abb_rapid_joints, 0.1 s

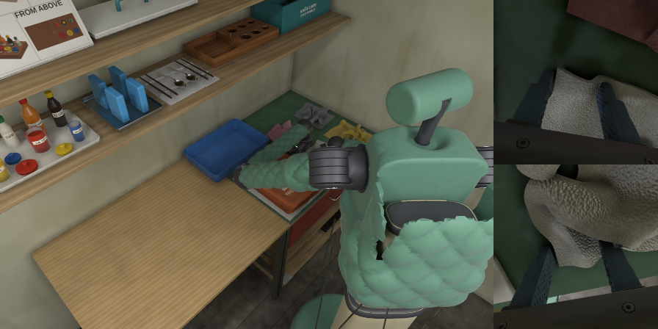R joints 44 22 -75 97 45 -91 25, 644 42 14, 3 -3 -100, 70 -71 4, 47. L joints 38 32 -55 87 48 -87 -93, 783 184 14, 2 -3 -100, 71 -71 3, 46. Torso joints 871. Base. Camera -720 520 1440, 71 -1 -71, -1 -100 0
T_ROB_R: MoveAbsJ [43.5,22.0,-75.4,97.4,45.0,-90.5,25.0], vmax, fine, tool0;
T_ROB_R: g_MoveTo 46.6;
T_ROB_L: MoveAbsJ [38.5,31.9,-55.1,87.3,48.4,-86.9,-93.0], vmax, fine, tool0;
T_ROB_L: g_MoveTo 45.8;
Set_torso [870.9];
Set_base [0.0,0.0,0.0];

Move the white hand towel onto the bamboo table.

T_ROB_R: MoveAbsJ [43.4,22.2,-75.1,97.2,45.6,-90.1,24.5], vmax, fine, tool0;
T_ROB_R: g_MoveTo 39.6;
T_ROB_L: MoveAbsJ [38.7,31.5,-55.4,86.6,48.4,-87.4,-93.1], vmax, fine, tool0;
T_ROB_L: g_MoveTo 39.8;
Set_base [0.0,-0.1,0.0];
